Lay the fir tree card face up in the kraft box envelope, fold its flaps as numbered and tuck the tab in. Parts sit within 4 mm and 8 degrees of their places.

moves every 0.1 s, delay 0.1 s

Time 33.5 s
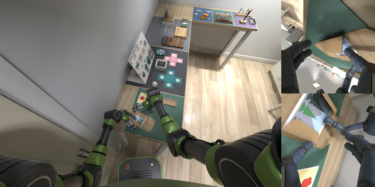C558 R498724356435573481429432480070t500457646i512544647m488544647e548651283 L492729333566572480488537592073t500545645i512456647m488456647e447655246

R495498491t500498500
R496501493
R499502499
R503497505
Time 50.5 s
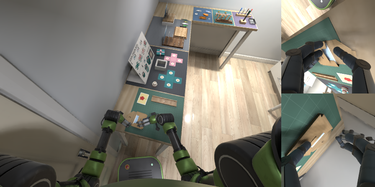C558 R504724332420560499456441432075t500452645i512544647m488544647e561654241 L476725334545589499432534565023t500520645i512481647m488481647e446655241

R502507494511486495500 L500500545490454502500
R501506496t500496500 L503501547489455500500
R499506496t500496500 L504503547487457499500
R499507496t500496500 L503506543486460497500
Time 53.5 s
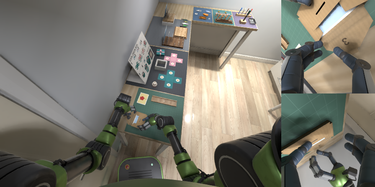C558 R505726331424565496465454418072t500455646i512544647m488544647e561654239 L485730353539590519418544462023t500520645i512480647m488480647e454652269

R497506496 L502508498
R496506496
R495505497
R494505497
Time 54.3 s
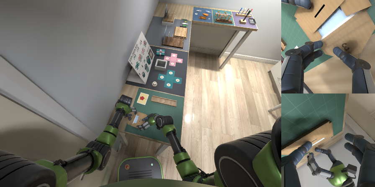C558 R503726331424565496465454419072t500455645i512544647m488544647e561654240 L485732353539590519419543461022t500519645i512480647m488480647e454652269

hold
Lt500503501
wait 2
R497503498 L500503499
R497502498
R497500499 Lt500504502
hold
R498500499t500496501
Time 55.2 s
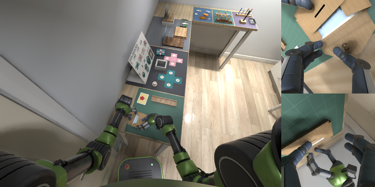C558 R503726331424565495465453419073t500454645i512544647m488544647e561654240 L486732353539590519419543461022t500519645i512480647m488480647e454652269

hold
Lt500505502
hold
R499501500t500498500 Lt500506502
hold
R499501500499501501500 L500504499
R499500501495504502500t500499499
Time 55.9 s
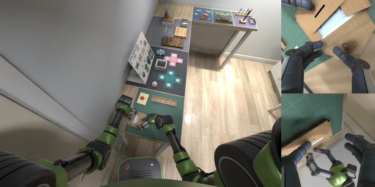C558 R503725331424564495465452420074t500453646i512544647m488544647e561654241 L486732353539590519419543461022t500519645i512480647m488480647e454652269

R499498503490509503500 L500505499t500507501
R498496506483516505500
R498494508478521506500
R499493510474525507500 Lt500508502
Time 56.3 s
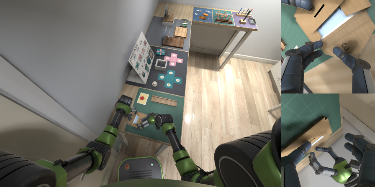C558 R502724332420560496458440432074t500453645i512544647m488544647e560655243 L486732353539590519419543461022t500519644i512480647m488480647e455652269

R500493511473527508500t500500501 Lt500508503
R501494512472528508500t500500501
R502495513472528508500t500501500 Lt500509503
R503496513472527508500
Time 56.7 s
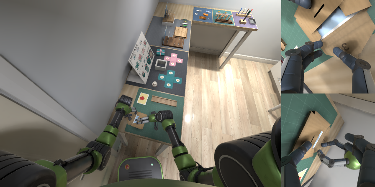C558 R502722336416553504448421467073t500454646i512544647m488544647e559655247 L486732353539590519419543461022t500519645i512480647m488480647e454652269

R504497512474525508500t500499499 Lt500509503
R504498510478521507500
R504498507483517505500 Lt500510503
R506497503489510503500
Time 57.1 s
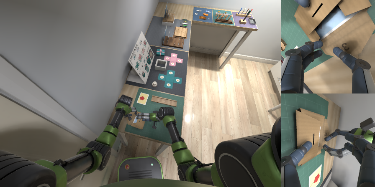C558 R503721340414549512451413501072t500455645i512544647m488544647e558655251 L486732353539590519419543461022t500519645i512480647m488480647e454652269

R508495500
R511494497 Lt500510503
R512495495 Lt500511503
R512497495t500499501
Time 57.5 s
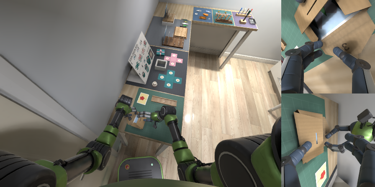C558 R506720340414548513452413508073t500454645i512544647m488544647e557655251 L486732353539590519419543461022t500520645i512480647m488480647e454652269

R510498496t500500501
R506500498
R501501499t500501500 Lt500511503
R497501500
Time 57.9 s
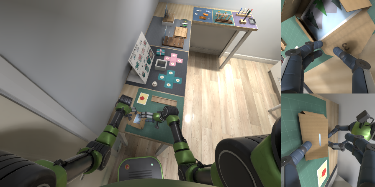C558 R509719339413548513452413507073t500454646i512544647m488544647e557655250 L486732353539590519419543461023t500520645i512480647m488480647e454652269

R495500501
R494501502 Lt500512503
R493501502
R493502502
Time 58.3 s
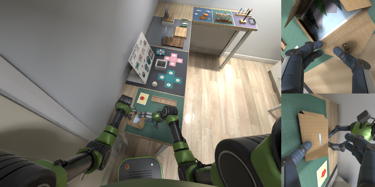C558 R507720339414548513452413507072t500455646i512544647m488544647e557655251 L486732353539590519419543461023t500520645i512480647m488480647e454652269

R492502502
R492503502
R493503502
R494503502
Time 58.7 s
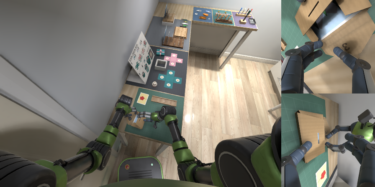C558 R505721340414549513452413507072t500455646i512544647m488544647e557655252 L486732353539590519419543461023t500520645i512480647m488480647e454652269

R495503501
R496503501
R498503500 Lt500512503
R499503500
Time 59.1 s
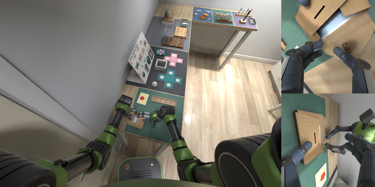C558 R504721340414549513452413507072t500455646i512544647m488544647e557655253 L486732353539590519419543461023t500520645i512480647m488480647e454652269

hold
hold
L499506499
Rt500497500 Lt500513503
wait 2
R497501500t500496500
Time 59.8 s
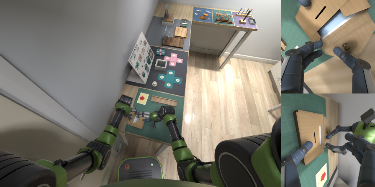C558 R504722341414549513452413507071t500456646i512544647m488544647e557655253 L486732353539590519419543461023t500520645i512480647m488480647e454652270

R496501501
hold
Rt500496500
R498501500 Lt500513504
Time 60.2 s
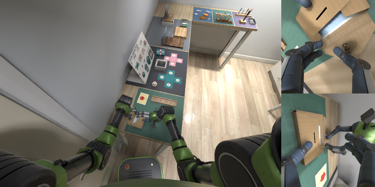C558 R503722341414549513452413507071t500456645i512544647m488544647e557655253 L486732353539590519419543461023t500520645i512480647m488480647e454652270

Rt500495500
hold
Lt500513503
hold
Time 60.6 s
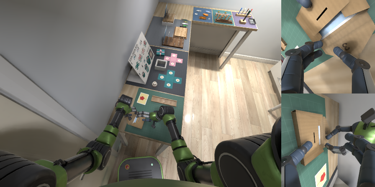C558 R503722341414549513452413507072t500455645i512544647m488544647e557655253 L486731353539590519419543461023t500520646i512480647m488480647e454652270

R498501498504495499500t500495500
R498501495509489498500
R497501492516482497500t500494500
R497502489521476497500
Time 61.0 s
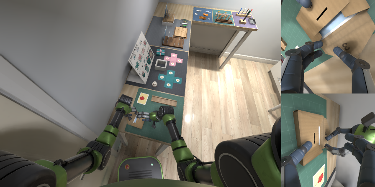C558 R503722340414549509450413497072t500455645i512544647m488544647e557655253 L486731353539590519419543461023t500520646i512480647m488480647e454652270

R498503487525471496500
R499504485528468495500 Lt500514502
R501505485530466494500t500495499
R502507485530465494500
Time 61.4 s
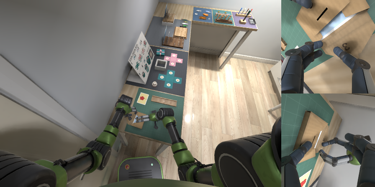C558 R502722335415553496454422458072t500455645i512544647m488544647e558655249 L486731353539590519419543461023t500521645i512480647m488480647e454652270

R504507486529466494500
R504508488527468494500t500495500
R505507490524473495500
R504507492519478495500 L499505499
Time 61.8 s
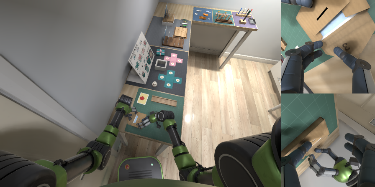C558 R504724331422561484470442424073t500454645i512544647m488544647e559655246 L486731353539590519419544461024t500521645i512480647m488480647e454652270

R503506494513485497500 L498500499
R501506496t500495501 L497495499t500513503
R500506497t500495501 L490492499
R499507496 L483490500
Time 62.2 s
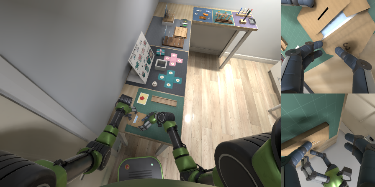C558 R505725330426564482479452415072t500455645i512544647m488544647e559655244 L485730353539590519419544461030t500527647i512480647m488480647e454652269

L476491501t500505501
R498507495 L473493501t500497499
L471496500t500490498
Rt500492500 L473500499t500490498
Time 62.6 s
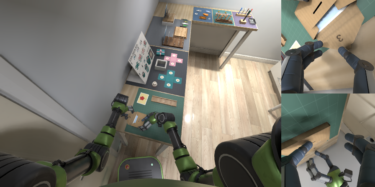C558 R505726330426565483479454414071t500456645i512544647m488544647e559655244 L478728353540590519419544461031t500528647i512480647m488480647e452653267

L480505499t500492498
L488509499t500496499
L495511499
Rt500491500 L498510499
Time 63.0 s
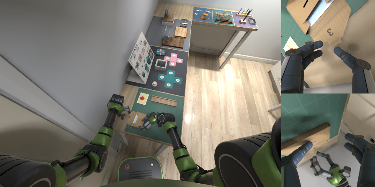C558 R505726330426565484479454414071t500456645i512544647m488544647e559655243 L473730353540590519419544461024t500521646i512480647m488480647e451653267

hold
L500504500500499500500
Rt500490500 L500501500
hold
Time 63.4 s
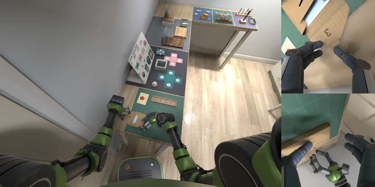C558 R505726330426565484479454414071t500456645i512544647m488544647e559655243 L473732353539590519419544461024t500521646i512480647m488480647e451653267

hold
Rt500490500 L502500499
L504500498
Rt500489500 L506500498
L505500498
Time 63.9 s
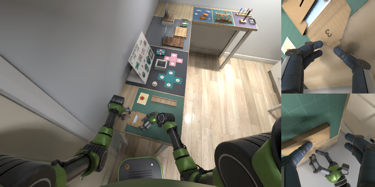C558 R505726330426565484479454414071t500456645i512544647m488544647e559655243 L474732353539590519419544460024t500521646i512480647m488480647e451653267

L504499499
L502498499
Rt500488500 L502497499
L502496498
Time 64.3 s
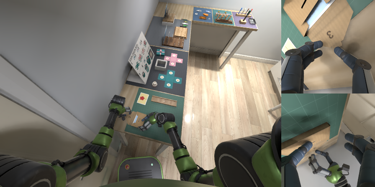C558 R505726330426565484479454414071t500456645i512544647m488544647e559655243 L475731353539590519419544461025t500522646i512480647m488480647e451653267

L502496498t500498499
L503497498t500497499
L504497497
Rt500487500 L506498497t500496499
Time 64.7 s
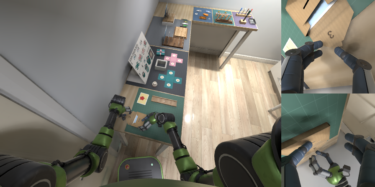C558 R505726330426565484479454414071t500456645i512544647m488544647e560655243 L475730353539590520419544461026t500523646i512480647m488480647e452653266

L507499496
L507500496t500495499
L506501497
L505502498
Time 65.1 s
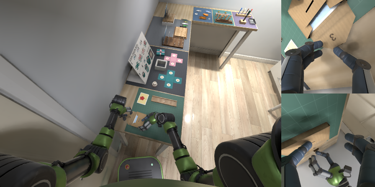C558 R505725330426565484479454414072t500455646i512544647m488544647e559655244 L477730352539590519419544461022t500519645i512480647m488480647e452653266

L504503499
L504504499
Rt500487500 Lt500500501
L500501500t500501501
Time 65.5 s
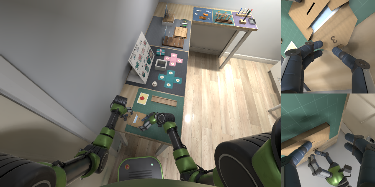C558 R505725330426565484479454414072t500455646i512544647m488544647e559655243 L478731352539590519419544460021t500518645i512480647m488480647e452653266

L497498501t500502501
L494495502
L492496503t500502500
L491499503t500502500
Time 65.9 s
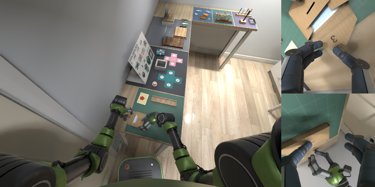C558 R505725330426565484479454414072t500455646i512544647m488544647e559655243 L477730352539590519419544460022t500520646i512480647m488480647e452653266

L492504503
L495507502
L497506501
Rt500487499
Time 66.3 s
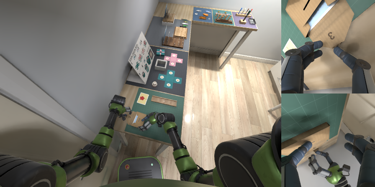C558 R505725330426565484479454414072t500455646i512544647m488544647e559655243 L475732353539590519419544460024t500521646i512480647m488480647e451653267

hold
hold
hold
hold
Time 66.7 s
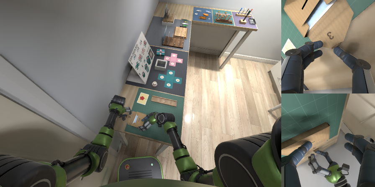C558 R505725330426565484479454414072t500455646i512544647m488544647e559655243 L475732353539590519419544460024t500521646i512480647m488480647e451653267

hold
L500501500
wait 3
L503500500
L506499499
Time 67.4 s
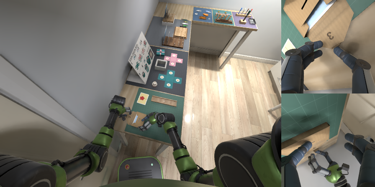C558 R505725330426565484479454414072t500455646i512544647m488544647e559655243 L475732353539590519419544460024t500521646i512480647m488480647e451653267

L507499498
L506499498
L504497498t500499500
Rt500486499 L503494499
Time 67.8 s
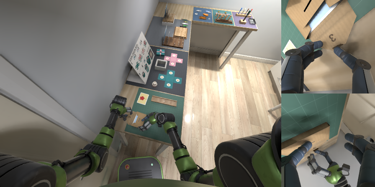C558 R505725330426565484479454414072t500455646i512544647m488544647e559655243 L477732352539590519419544460025t500522646i512480647m488480647e452653267

L503490498
L504487498t500498499
L506485497
L508484497t500497499
